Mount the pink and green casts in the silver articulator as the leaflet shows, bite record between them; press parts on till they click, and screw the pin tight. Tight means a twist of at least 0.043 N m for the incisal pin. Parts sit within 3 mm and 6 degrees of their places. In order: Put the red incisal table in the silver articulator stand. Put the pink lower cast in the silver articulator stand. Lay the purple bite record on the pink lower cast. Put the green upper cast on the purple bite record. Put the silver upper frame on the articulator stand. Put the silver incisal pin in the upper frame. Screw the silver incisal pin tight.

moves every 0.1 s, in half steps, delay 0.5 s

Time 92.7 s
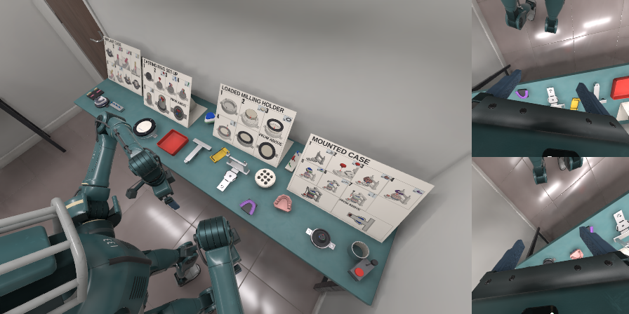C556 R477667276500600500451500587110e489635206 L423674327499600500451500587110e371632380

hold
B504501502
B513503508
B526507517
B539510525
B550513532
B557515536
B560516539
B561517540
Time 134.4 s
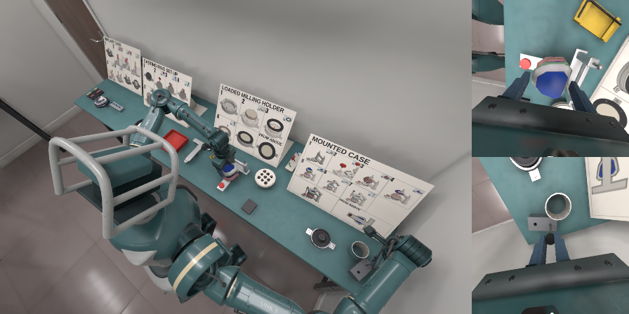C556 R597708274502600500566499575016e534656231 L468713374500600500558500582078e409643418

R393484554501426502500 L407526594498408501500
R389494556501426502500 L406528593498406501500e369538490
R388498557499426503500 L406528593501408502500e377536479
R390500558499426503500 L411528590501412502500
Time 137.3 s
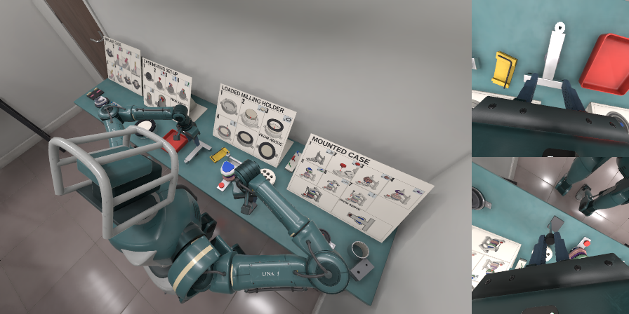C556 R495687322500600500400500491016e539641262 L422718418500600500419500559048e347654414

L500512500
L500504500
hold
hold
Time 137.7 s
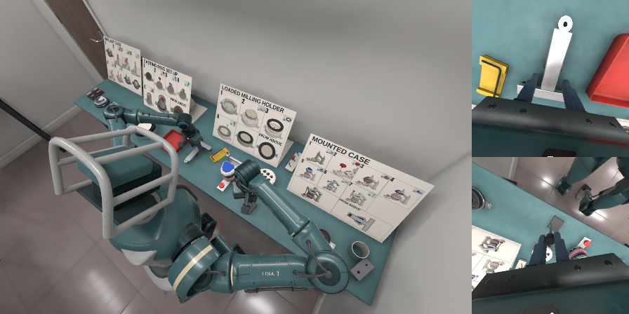C556 R495687322500600500400500491016e539641262 L422731418499600500418499558048e350656416

L500500500500500500468
L500500500
hold
hold
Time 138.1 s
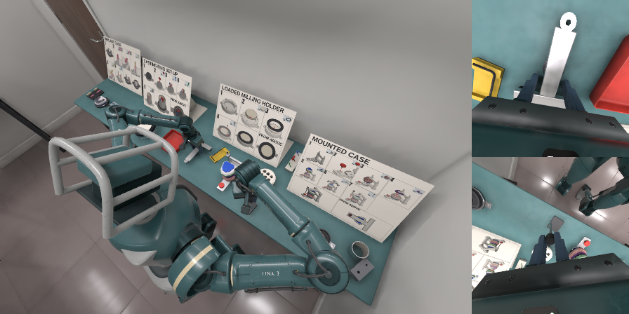C556 R495687322500600500400500491016e539641262 L422734418500600500418499558048e351657416

hold
hold
hold
hold
L500486500
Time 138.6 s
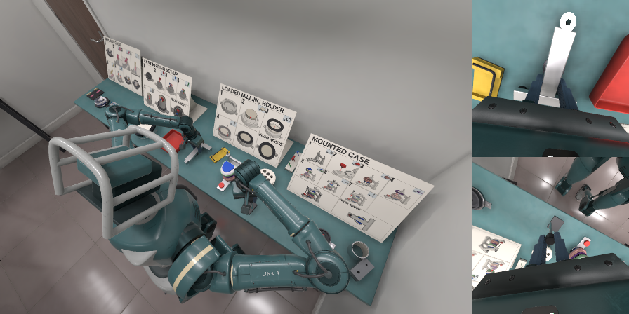C556 R495687322500600500400500491016e539641262 L422734418500600500418499558030e351657416

L500470500
L502442499e490482494
L504416496
L512392492
L522382482
L545394464
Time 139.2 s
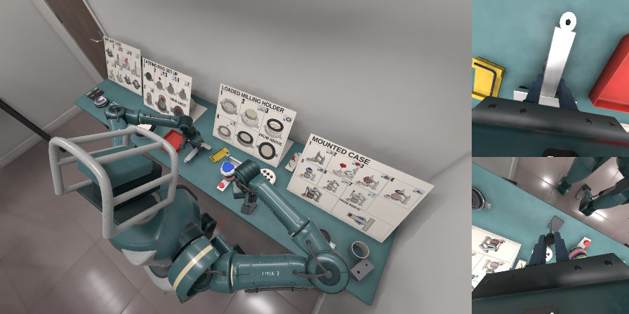C556 R495687322500600500400500491016e539641262 L422733418499600500418499558030e350657416

L569414445
L587444433e597440523
L599466425497500499500e612442517
L602478419e623448509
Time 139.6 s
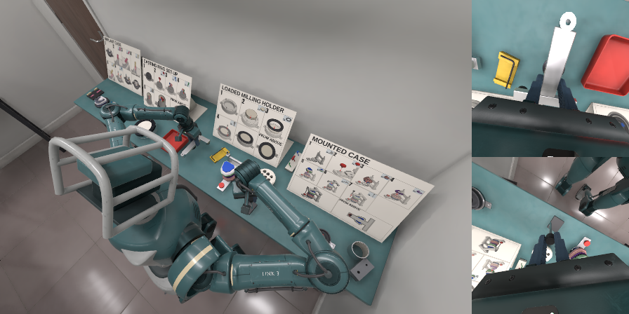C556 R495687322500600500400500491016e539641262 L424714417500600500418500558030e349653415

L604480418e627454498
L602480419
L598482423
L582496436
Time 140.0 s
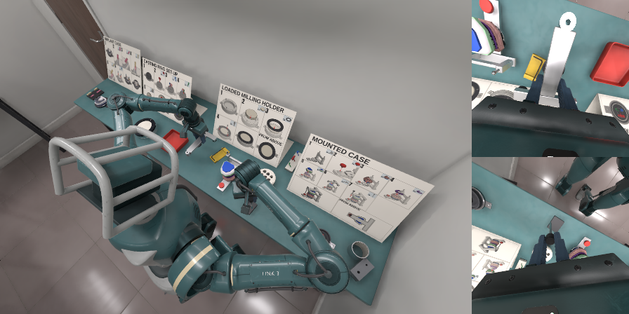C556 R495687322500600500400501491016e539641262 L439698406499600500418499558030e363643419

L566512449
L539522471
L518522486
L504512498
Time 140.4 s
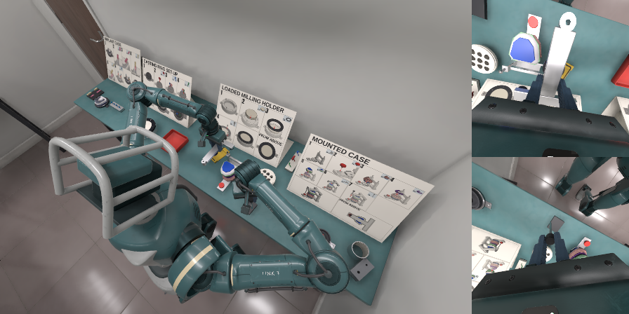C556 R495687322500600500400500491016e539641262 L461694389499600500418499558030e390633419

L500504500
hold
hold
hold
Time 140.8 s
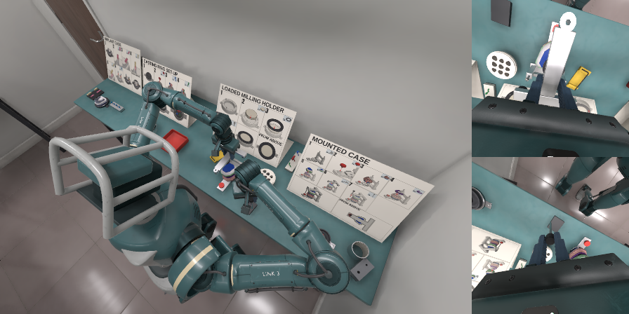C556 R495687322500600500400500491016e539641262 L472697380499600500418500558030e407632416

L498508501e500498500
L497520499e502500499
L496530497
L498534496
L498530501
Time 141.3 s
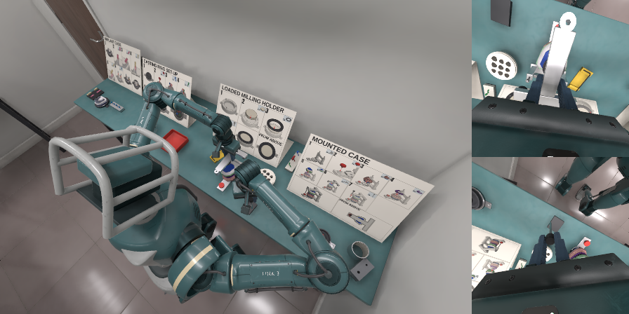C556 R495687322500600500400500491016e539641262 L473698380500600500418500558030e408633416

L500522500
L500516500
L499512498
L500508500
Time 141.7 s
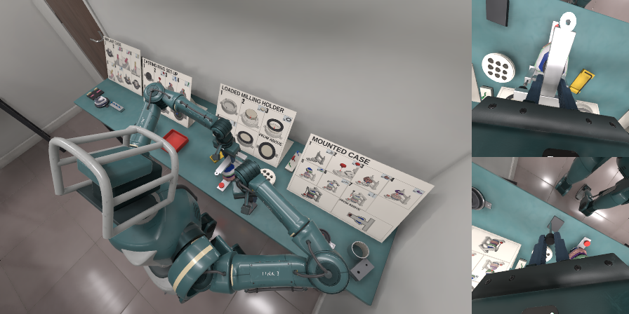C556 R495687322500600500400500491016e539641262 L472703379500600500418500558030e408633416

L498508501
L498510501
L498512501
hold
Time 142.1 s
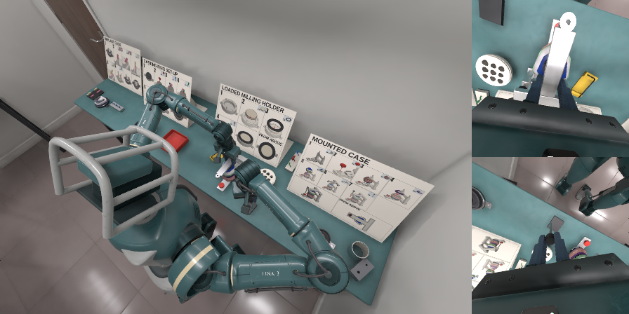C556 R495687322500600500400500491016e539641262 L472707379500600500418500558030e409636416

hold
L498506501
L497500499
hold
hold
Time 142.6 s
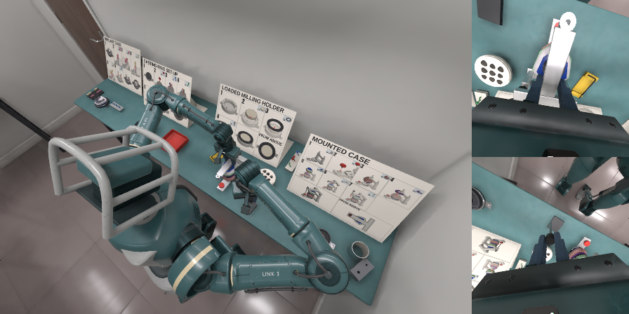C556 R495687322500600500400500491016e539641262 L472708379500600500419500558030e409636417

hold
L498500501498500501514
L498500501498500501512
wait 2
R496498504 L502494499
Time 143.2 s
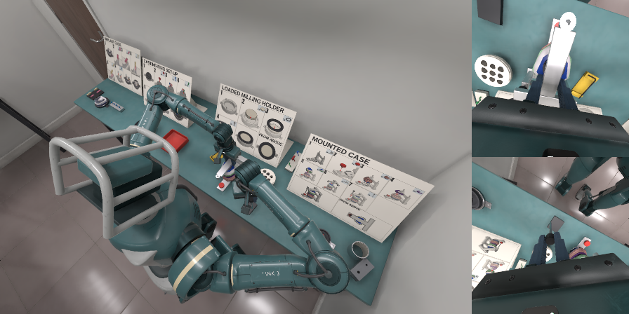C556 R495687322500600500400500491016e539641262 L472708379500600500419500558030e409636417

R487494513 L500484500
R470486533500498500500 L492468506500500500540
R450476552e484466580 L481454521500500500540
R431468571500496500500e473454601 L461456542500500500540
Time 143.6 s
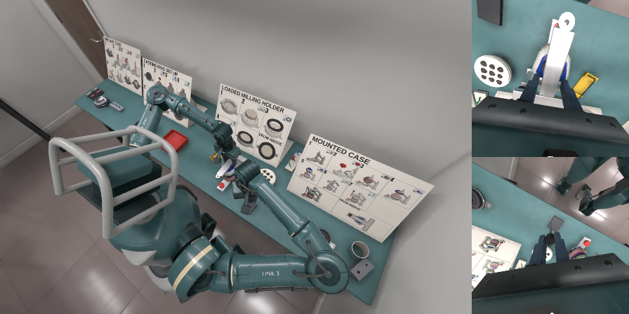C556 R495687322500600500400500491016e539641262 L472708380500600499419500558042e409637417

R416462587500494500500e459452617 L438474567500500500540
R409460595501494502500e444460625 L422490584500500500540
R407464596501494502500e434466617 L416500592501500502537
R416472587e433474601 L416502590
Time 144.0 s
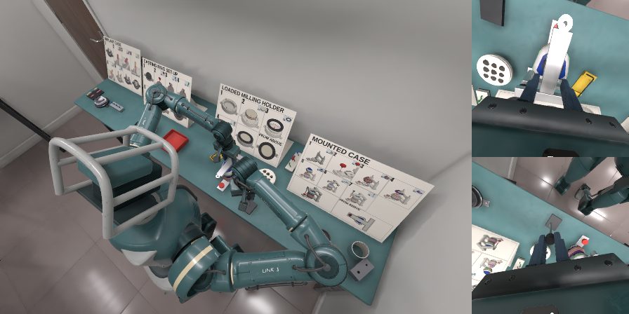C556 R492685326500600500400500491016e539639268 L471705380499600499419500558046e408635417

R429484572502496499500e438484581 L420502585
R448498553503496501500e454492555 L431502576
R470512533 L442502563
R488512515 L458502546
